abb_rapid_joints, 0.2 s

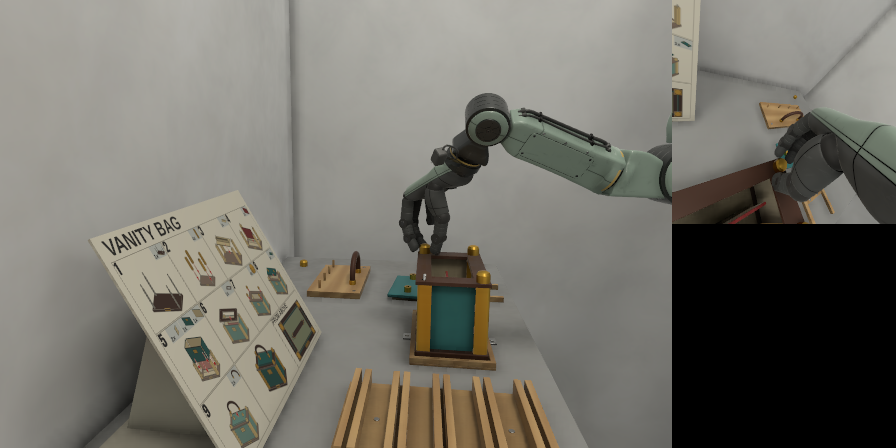R joints -24 13 100 -30 -91 51, 607 131 154, -1 0 -100, 83 -56 -1, 24, tips 16 34 148, 31 76 149, 8 78 149, -14 51 67. Torso joints 784. Base. Camera 389 1086 373, 38 -91 -18, -92 -39 -1
MoveAbsJ [-23.8,12.7,99.7,-30.5,-91.3,51.5], vmax, fine, tool0;
g_MoveTo 23.9;
Set_thumb [16.5,33.8,148.1];
Set_index [31.3,76.0,149.4];
Set_middle [7.6,77.6,149.1];
Set_ring [-14.2,51.4,67.3];
Set_torso [783.7];
Set_base [0.0,0.0,0.0];

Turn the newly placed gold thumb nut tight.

MoveAbsJ [-20.0,9.3,104.3,-21.0,-83.2,33.5], vmax, fine, tool0;
g_MoveTo 25.2;
Set_thumb [18.0,33.7,148.1];
Set_index [31.2,77.6,149.4];
Set_middle [7.6,77.8,149.1];
Set_ring [-14.2,50.4,73.3];
